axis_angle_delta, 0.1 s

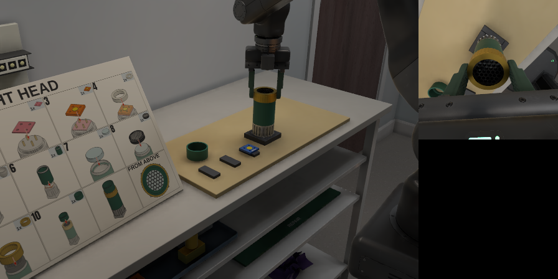R 559 -184 143, 0 1 -100, -82 -57 0, 60. Base. Camera -36 760 560, 57 -69 -45, -77 -64 0

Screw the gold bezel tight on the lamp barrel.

position: -0.1 0.0 0.0; rotation: -0.01 -0.01 -1.00 29.0; gripper: 5.5
